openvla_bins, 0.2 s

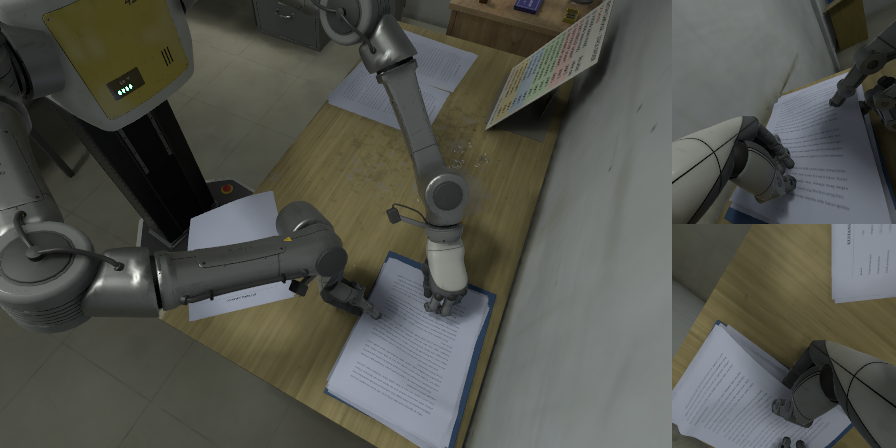R 67 172 732, 81 57 13, -36 32 88, 0, tips 17 39 134, 17 62 135, 7 47 79, -11 43 69. L 191 149 772, 1 57 82, -18 -81 56, 9, tips 16 -38 135, 25 -63 135, 7 -63 135, -10 -44 71. Base. Camera 761, 0 -53 -85

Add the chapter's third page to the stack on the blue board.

128 128 128 128 128 128 8 128 128 128 128 128 128 128 128 128 128 128 128 128 128 128 128 128 128 23 128 128 128 128 128 128 128 128 128 128 128 128 128 128 128
